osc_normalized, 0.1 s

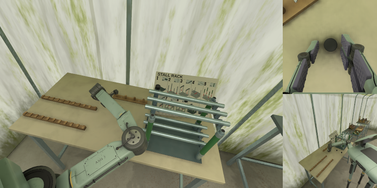R 739 232 28, 45 -4 -89, -10 -99 0, 43. Base. Camera 348 -272 781, 57 43 -70, 67 -74 9

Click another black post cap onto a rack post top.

[0.000, 0.000, 0.000, -0.012, -0.016, 0.000, 0.95, 0.000, 0.000, 0.000]
